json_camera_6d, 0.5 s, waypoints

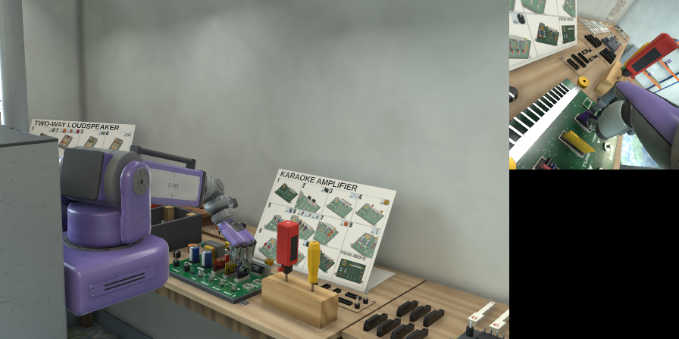R -33 269 1582, -2 98 22, 79 15 -60, 0, tips 14 42 122, 24 54 121, 3 52 122, -8 28 64, -17 31 56. Base. Camera 646, 3 -98 -21
{"arm": {"position": [-0.033, 0.269, 1.582], "rotation": [0.617, -0.160, 0.771, 0.787, 0.150, -0.599], "gripper": 0.000, "thumb": [0.014, 0.042, 0.122], "index": [0.024, 0.054, 0.121], "middle": [0.003, 0.052, 0.122], "ring": [-0.008, 0.028, 0.064], "little": [-0.017, 0.031, 0.056]}, "base": [0.000, 0.000, 0.000]}

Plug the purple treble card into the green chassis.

{"arm": {"position": [-0.034, 0.280, 1.585], "rotation": [0.618, -0.155, 0.771, 0.786, 0.153, -0.599], "gripper": 0.000, "thumb": [0.017, 0.062, 0.112], "index": [0.022, 0.047, 0.118], "middle": [0.005, 0.043, 0.117], "ring": [-0.008, 0.029, 0.063], "little": [-0.016, 0.031, 0.057]}, "base": [0.000, 0.000, 0.000]}
